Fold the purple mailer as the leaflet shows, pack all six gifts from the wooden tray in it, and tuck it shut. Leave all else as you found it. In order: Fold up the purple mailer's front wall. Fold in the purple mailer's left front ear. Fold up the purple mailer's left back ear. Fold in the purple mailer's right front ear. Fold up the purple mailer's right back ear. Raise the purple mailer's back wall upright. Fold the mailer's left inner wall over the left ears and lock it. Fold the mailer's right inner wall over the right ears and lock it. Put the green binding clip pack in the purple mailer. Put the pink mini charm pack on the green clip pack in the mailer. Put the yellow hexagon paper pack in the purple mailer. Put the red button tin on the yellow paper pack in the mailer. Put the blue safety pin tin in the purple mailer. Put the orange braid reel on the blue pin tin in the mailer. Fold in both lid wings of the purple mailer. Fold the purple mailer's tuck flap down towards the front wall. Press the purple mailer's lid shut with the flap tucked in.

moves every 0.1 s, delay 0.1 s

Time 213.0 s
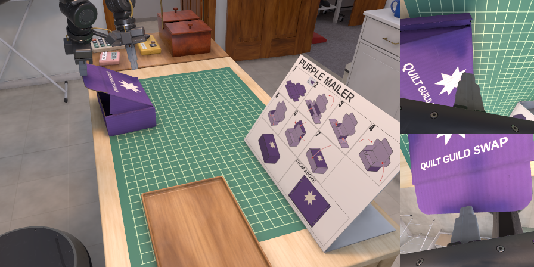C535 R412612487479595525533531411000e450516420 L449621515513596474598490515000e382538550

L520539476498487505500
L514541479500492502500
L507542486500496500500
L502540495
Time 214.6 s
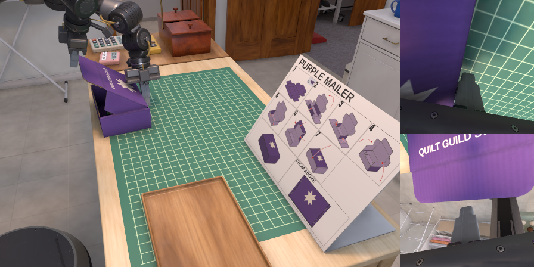C535 R406604486466592520531531410000e451514417 L456648502511595471593500537000e390560532

R495514499
hold
R500501500
hold
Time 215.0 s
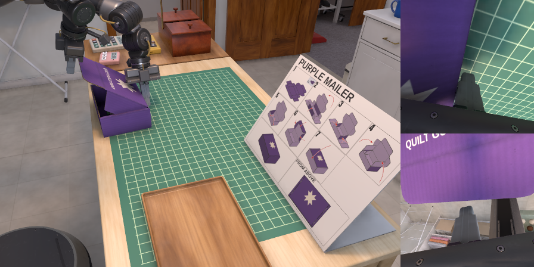C535 R403609485465592519531530410000e451517419 L456648502511595471593500537000e390560532

hold
R504500507500500501500
R508501513
R508503512
R505505506
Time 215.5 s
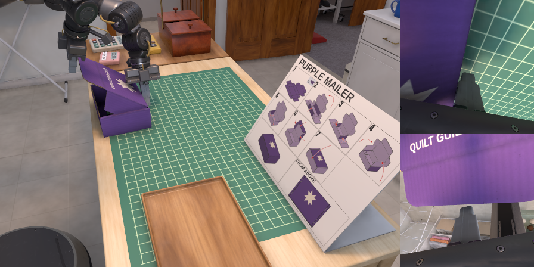C535 R405609487465592519531531410000e451518421 L456648502511595471593500536000e390560532

R499512500
R495519498500500499500
R495525498501500498500
R499527500501500497500
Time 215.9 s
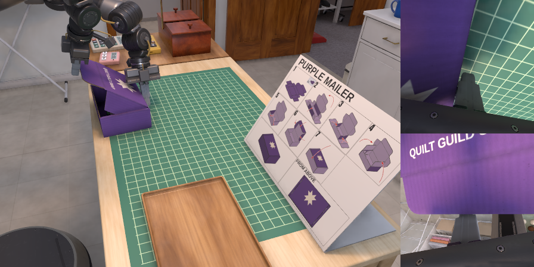C535 R405613488465592519531531410000e451521423 L456648502511595471593500537000e390560532

R504528501502501496500e501514508
R510529503502502494500 L498501499500500501500
R516527505503502492500
R517524506503501491500
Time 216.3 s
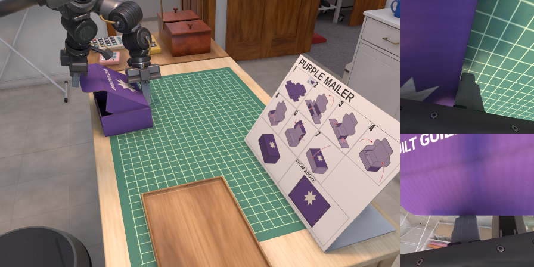C535 R404623488469593521532531410000e452527426 L457647502512595471593500537000e390560532

R518520507504501491500
R519518507504502491500
R520514507503502491500
R518510507503501492500 L499503498
